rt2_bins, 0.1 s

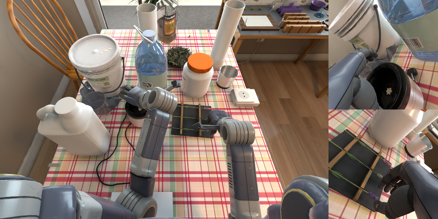R 395 -194 56, 0 0 -100, 100 -9 0, 24, tips 15 27 125, 21 66 126, 4 66 125, -12 66 122, -27 68 110. L 480 100 106, 12 13 -98, -70 -70 -18, 96, tips 15 32 111, 21 -126 111, 4 -126 112, -13 -126 108, -29 -121 88. Base. Head 0 57. Camera 102 -1 658, 54 0 -84, 0 -100 0

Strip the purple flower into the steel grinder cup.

0 128 128 128 128 128 128 192 128 128 128 128 128 128 128 128 128 128 128 128 128 128 128 128 128 126 128 128 128 0 128 128 128 128 128 128 128 128 128 128 128 128 128 128 128 128 128 128 128 128
